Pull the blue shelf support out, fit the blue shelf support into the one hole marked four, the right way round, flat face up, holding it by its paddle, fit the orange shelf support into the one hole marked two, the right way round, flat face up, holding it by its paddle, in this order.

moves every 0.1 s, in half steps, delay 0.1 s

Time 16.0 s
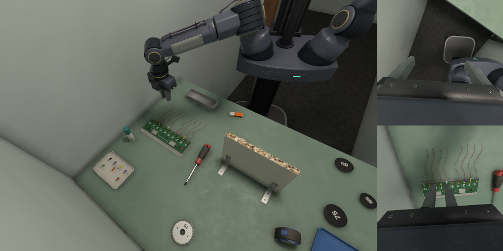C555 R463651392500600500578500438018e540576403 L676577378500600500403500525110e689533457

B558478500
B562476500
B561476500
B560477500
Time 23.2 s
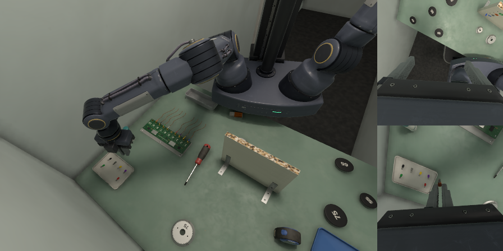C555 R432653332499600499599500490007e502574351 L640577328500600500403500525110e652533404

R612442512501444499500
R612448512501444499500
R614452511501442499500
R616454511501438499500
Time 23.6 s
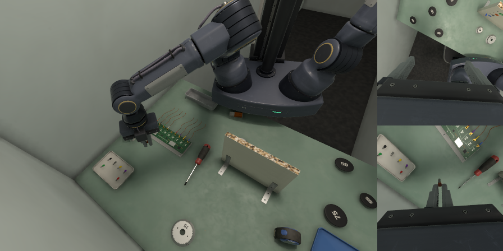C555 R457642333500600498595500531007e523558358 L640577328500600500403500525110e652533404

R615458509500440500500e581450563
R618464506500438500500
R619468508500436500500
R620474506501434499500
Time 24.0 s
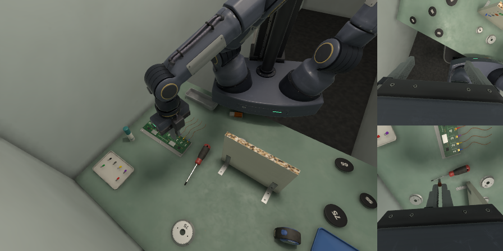C555 R482633335500600498571501571007e541546373 L640577328500600500403500525110e652533404

R622480505501434499500
R622486505501434499500
R620490504500432500500e540486562
R623498501500430500500e536492556
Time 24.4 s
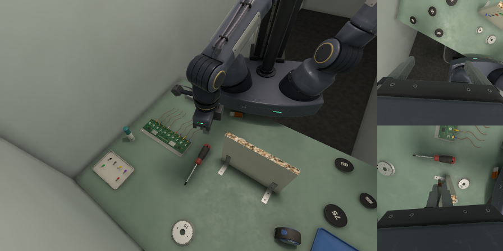C555 R509630335501600499528500596007e552539389 L640577328500600500403500525110e652533404

R620504501501432499500e525496546
R622510499501432499500e521498536
R619516497500434497500e520502522
R620524492500434497500
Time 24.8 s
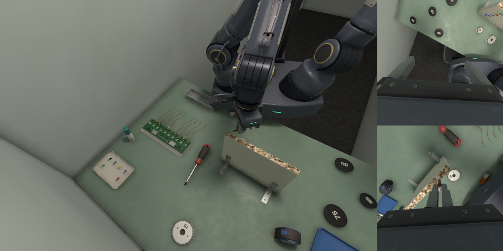C555 R535631335501600500476500597007e559538400 L640577328500600500403500525110e652533404

R614534490499440499500
R608548484499446499500
R598562477501452499500
R585576468501462499500e544546448
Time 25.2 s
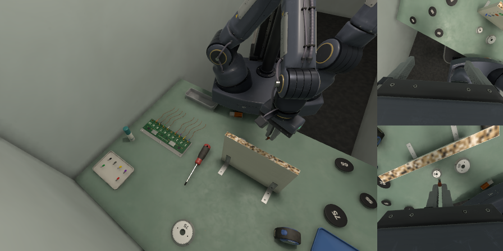C555 R560640331501600501437500578007e565541399 L641577328500600500403500525110e652533404

R571582463499470499500e544554442
R544574453499476499500e529552437
R515556449500484497500
R493532455500492497500
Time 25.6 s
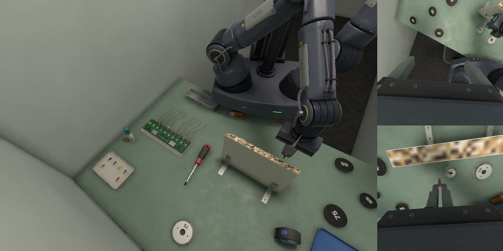C555 R573656322501600502421499562007e573552387 L641578328500600500403500525110e652533404

R483512468499498499500
R482500481
R487498488
hold
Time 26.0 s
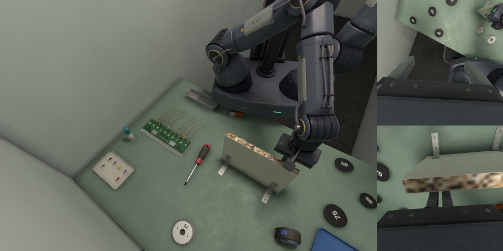C555 R571659316501600502420500560007e572556379 L640577328500600500403500525110e652533404

hold
hold
hold
hold
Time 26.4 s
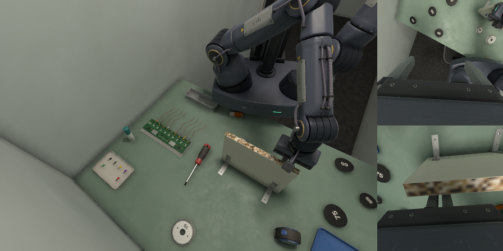C555 R570659315502600502420500560007e572556378 L641577328500600500403500525110e652533404

R496498502
hold
hold
R497498503
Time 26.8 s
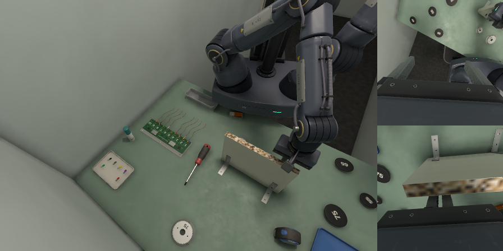C555 R570659315502600502420500560007e571556378 L641577328500600500403500525110e652533404

hold
hold
R499500499
R497500497
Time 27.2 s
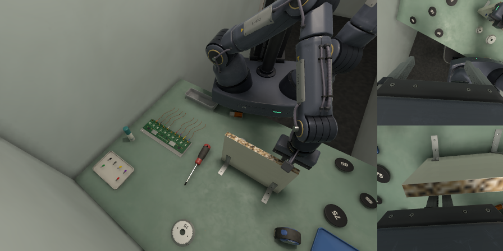C555 R570659315502600502420500560007e571556378 L641578328500600500403500525110e652533404

R496500496
hold
R496498499
R496496499
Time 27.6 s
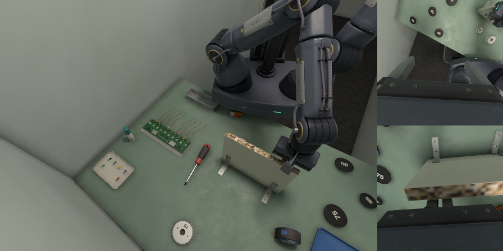C555 R569659314501600502420500560007e571556377 L641578328500600500403500525110e652533404

R496496499
R496494499
R496494499
R496494499
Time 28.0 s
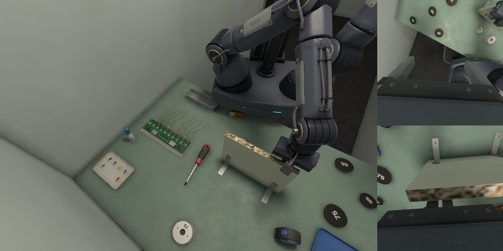C555 R569659313502600502420500560007e571556377 L641578328500600500403500525110e652533404

hold
hold
hold
R497498500
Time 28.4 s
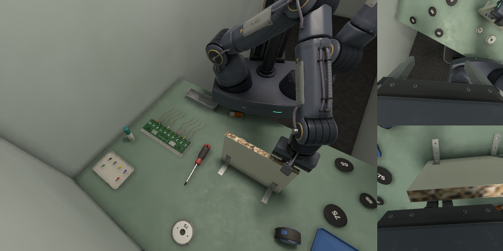C555 R569659313502600502420500560007e570556377 L641577328500600500403500525110e652533404

R496498499
R494498497
R494498497
R494498497
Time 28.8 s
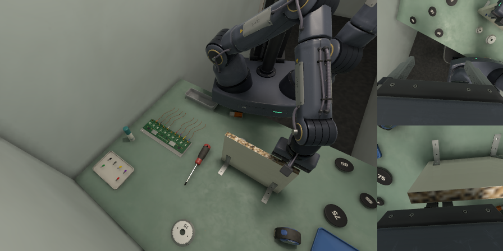C555 R568659312502600502420500560007e570556376 L641578328500600500403500525110e652533404

R493498496
hold
hold
hold
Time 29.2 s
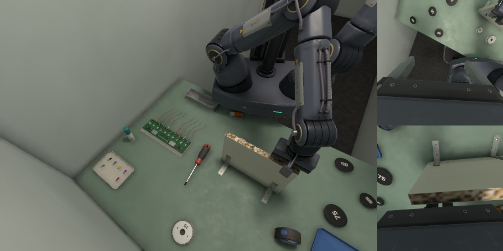C555 R568658312502600503420500560007e570557376 L641577328500600500403500525110e652533404

R493498496
R493498493
R491498492
hold
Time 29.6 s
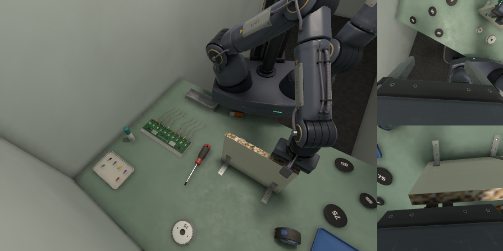C555 R568658312502600503420500560007e569557375 L641577328500600500403500525110e652533404

hold
hold
R494498497
R496498499496500502513
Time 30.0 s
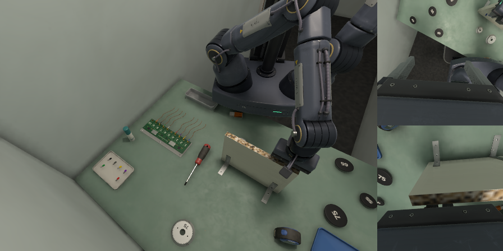C555 R568658312502600503420500560007e569557375 L641577328500600500403500525110e652533404

hold
R496498499499500501500
hold
hold
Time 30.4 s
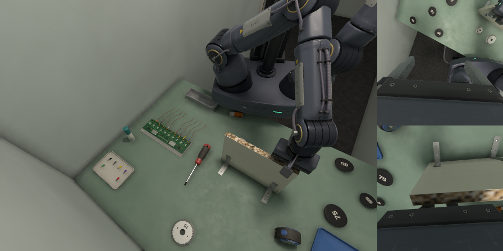C555 R568658311501600502420500560020e570557376 L641578328500600500403500525110e652533404

hold
R497498503500500500504
R508494518496500502500
R519488535493500504516
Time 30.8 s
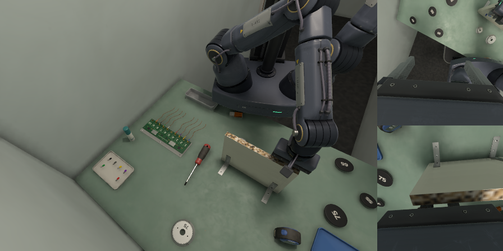C555 R568658312501600501420500561024e570557376 L640578328500600500403500525110e652533404

R533474547485500510500
R535464550476500516517
R534460549474500519500
R525464540475500521507
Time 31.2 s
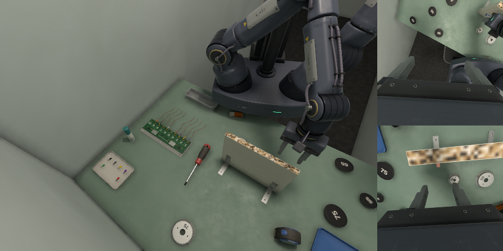C555 R575652321492599488420501560055e577552391 L641577328500600500403500525110e652533404

R518472528481500515500
R510480518486500509500
R503490508493500504500
hold
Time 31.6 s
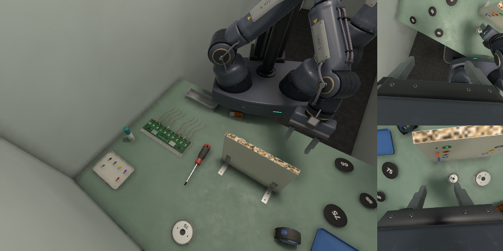C555 R579647326482595475420501560060e584553408 L641577328500600500403500525110e652533404

hold
hold
hold
hold
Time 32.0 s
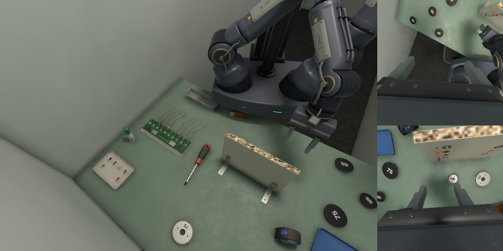C555 R579647326482595475420500560060e585553409 L641577328500600500403500525110e652533404

hold
hold
hold
hold
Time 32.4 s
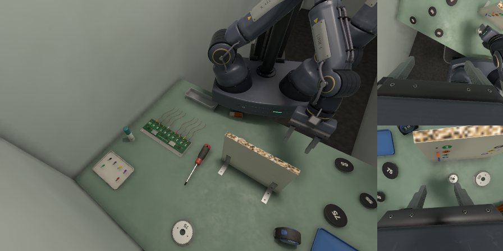C555 R579647326482595475420500560060e585553409 L641577328500600500403500525110e652533404

hold
hold
hold
hold
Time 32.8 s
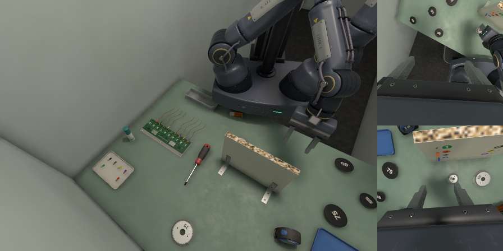C555 R579647326482595475420500560060e585553409 L641577328500600500403500525110e652533404

hold
hold
hold
hold
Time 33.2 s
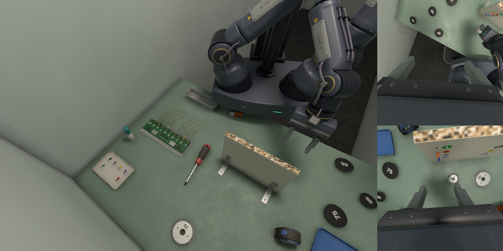C555 R579647326482595475420500560060e585553409 L641577328500600500403500525110e652533404

done
